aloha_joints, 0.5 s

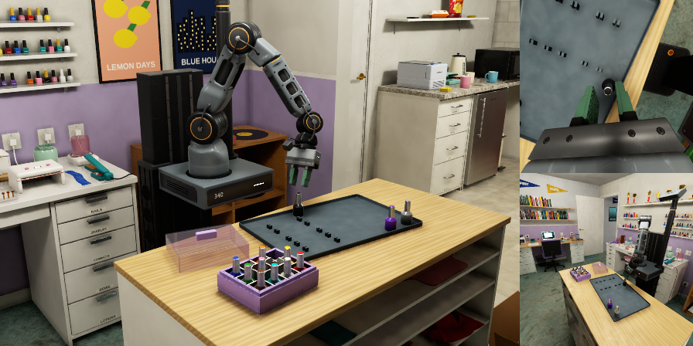R joints -33 18 129 -37 44 -50, 382 115 116, 17 -39 -90, -92 -39 0, 29. Torso joints 577. Base. Camera 1461 -971 622, -72 62 -30, 65 76 0
[-0.576, 0.316, 2.244, -0.645, 0.773, -0.881, 0.31, 0.577, 0.000, 0.000, 0.000]

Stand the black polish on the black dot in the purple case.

[-0.576, 0.393, 2.247, -0.698, 0.710, -0.809, 0.31, 0.577, 0.000, 0.000, 0.000]
